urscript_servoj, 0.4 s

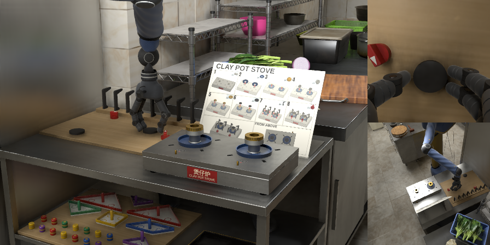R joints 64 67 -87 76 -67 -5 35, 690 -703 820, -1 0 -100, 46 89 0, 58, tips 0 -41 177, 15 39 178, -15 40 178. Torso joints 866. Base. Camera -1323 -909 1450, 96 4 -29, 4 -100 -2
servoj([1.1096, 1.1612, -1.5271, 1.3198, -1.1613, -0.0840, 0.6105])
rq_move(158)
set_thumb([0.000, -0.041, 0.177])
set_index([0.015, 0.039, 0.178])
set_middle([-0.015, 0.040, 0.178])
set_torso([0.866])
set_base([0.000, 0.000, 0.0000])

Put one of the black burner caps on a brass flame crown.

servoj([1.1016, 1.1565, -1.5275, 1.3143, -1.1499, -0.0860, 0.6081])
rq_move(193)
set_thumb([0.000, -0.037, 0.176])
set_index([0.015, 0.036, 0.177])
set_middle([-0.015, 0.035, 0.178])
set_base([0.000, 0.000, 0.0001])
